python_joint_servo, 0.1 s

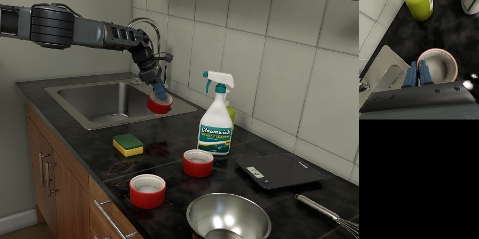R joints 100 93 -101 99 66 -62 -97, 687 -540 968, 29 -38 -88, -94 -29 -19, 11. Torso joints 341. Camera -457 -1036 1370, 87 32 -37, 37 -92 8
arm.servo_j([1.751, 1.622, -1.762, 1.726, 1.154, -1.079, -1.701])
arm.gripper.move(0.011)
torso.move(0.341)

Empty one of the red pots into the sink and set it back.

arm.servo_j([1.736, 1.610, -1.835, 1.702, 0.951, -1.076, -1.648])
arm.gripper.move(0.000)
